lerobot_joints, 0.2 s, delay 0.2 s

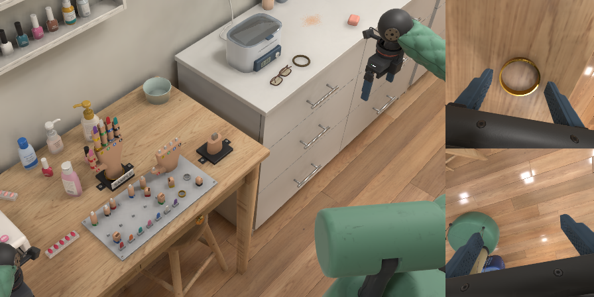R joints -66 82 94 120 102 -115 25, 463 -630 268, 0 0 -100, 0 -100 0, 110. L joints 97 70 -102 110 90 -84 -46, 699 446 25, 0 0 -100, -100 -6 0, 74. Torso joints 486. Base. Camera -106 528 1313, 49 -47 -74, -68 -73 1
{"right_j1.pos": -66.2, "right_j2.pos": 82.3, "right_j3.pos": 94.4, "right_j4.pos": 119.9, "right_j5.pos": 101.9, "right_j6.pos": -115.4, "right_j7.pos": 24.7, "right_grip.pos": 100, "left_j1.pos": 97.1, "left_j2.pos": 69.9, "left_j3.pos": -102.0, "left_j4.pos": 110.1, "left_j5.pos": 90.5, "left_j6.pos": -84.0, "left_j7.pos": -46.5, "left_grip.pos": 67, "t1.pos": 486.3, "forward.pos": 0.0, "left.pos": 0.0, "turn_left.pos": 0.0}

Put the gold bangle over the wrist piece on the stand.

{"right_j1.pos": -66.2, "right_j2.pos": 82.3, "right_j3.pos": 94.4, "right_j4.pos": 119.9, "right_j5.pos": 101.9, "right_j6.pos": -115.4, "right_j7.pos": 24.7, "right_grip.pos": 100, "left_j1.pos": 95.6, "left_j2.pos": 69.9, "left_j3.pos": -102.3, "left_j4.pos": 110.0, "left_j5.pos": 89.4, "left_j6.pos": -82.6, "left_j7.pos": -46.5, "left_grip.pos": 67, "t1.pos": 486.3, "forward.pos": 0.1, "left.pos": 0.0, "turn_left.pos": 0.0}
